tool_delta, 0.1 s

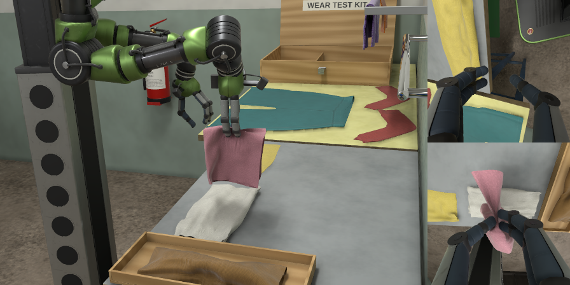R 26 391 1175, 0 100 0, -19 0 -98, 1, tips 0 -12 145, 12 6 147, -12 6 147. L -72 502 1620, 31 94 -15, -85 34 41, 36, tips 0 27 146, 12 -26 146, -12 -26 147. Base. Camera 1405, -2 34 94, 100 5 0

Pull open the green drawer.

R500499500500500500499t500523488i500482491m500483491 L499500500500500500501t500501500i500499501m500499500 B442502468
